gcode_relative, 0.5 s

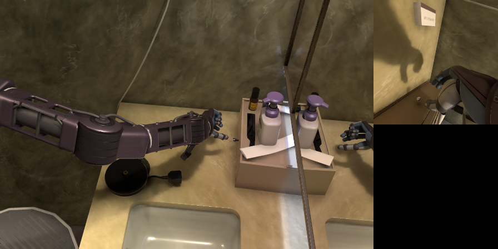R 544 -517 90, 65 -45 -61, 50 86 -10, 34, tips 13 16 105, 20 63 105, 5 63 105, -8 34 56, -18 33 50. Camera -202 -960 964, 56 43 -70, 64 -77 4

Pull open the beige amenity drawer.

G91 G1 X10.2 Y-15.3 Z-12.6 A8.2 B-0.6 C-18.7 S34.5
